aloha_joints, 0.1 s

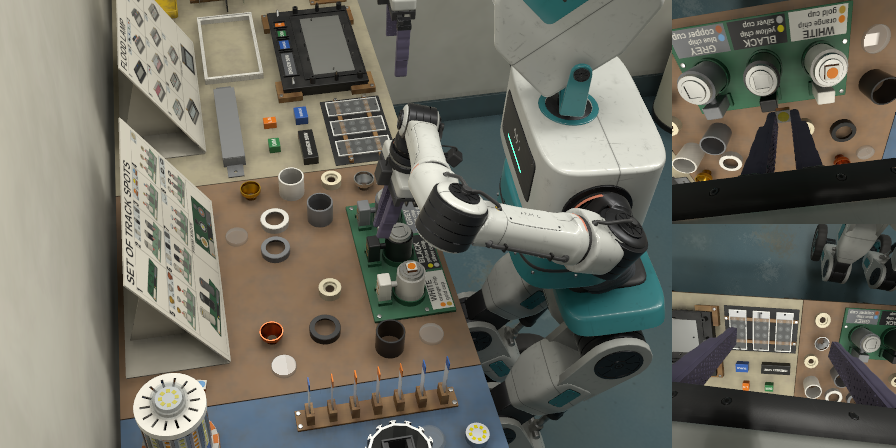R joints 147 77 -111 117 -62 115 -137, 310 -369 268, 0 0 -100, 0 100 0, 128. L joints 117 11 -103 112 -80 77 -77, 380 -2 131, 21 2 -98, -10 100 0, 18. Torso joints 278. Base. Camera 571 1162 1422, -6 -67 -74, -100 9 0
[2.041, 0.197, -1.801, 1.948, -1.396, 1.340, -1.350, 0.14, 2.565, 1.351, -1.938, 2.035, -1.091, 2.011, -2.388, 1.00, 0.278, 0.000, 0.000, 0.000]

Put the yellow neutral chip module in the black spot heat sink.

[2.055, 0.107, -1.779, 1.972, -1.377, 1.324, -1.243, 0.10, 2.564, 1.350, -1.939, 2.035, -1.091, 2.010, -2.388, 1.00, 0.278, 0.000, 0.000, 0.000]
